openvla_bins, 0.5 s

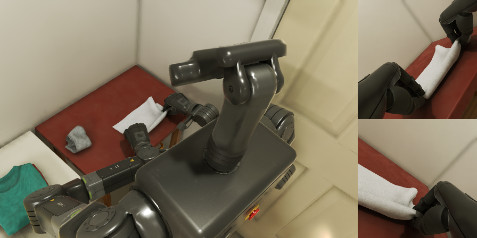R -54 -38 1199, -46 27 85, -55 -83 -3, 0, tips 14 37 125, 21 47 125, 4 47 125, -13 47 121, -27 49 109. L -154 68 1090, -28 20 94, 22 96 -14, 0, tips 15 -39 125, 21 -52 126, 4 -49 127, -13 -47 122, -28 -49 110. Base. Camera 1699, 14 -63 -76

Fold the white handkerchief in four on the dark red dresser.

128 128 128 128 128 128 0 128 128 128 128 128 128 128 128 128 128 128 128 128 128 128 127 127 129 128 128 128 0 128 128 128 128 128 128 128 128 128 128 128 128 128 128 128 128 128 128
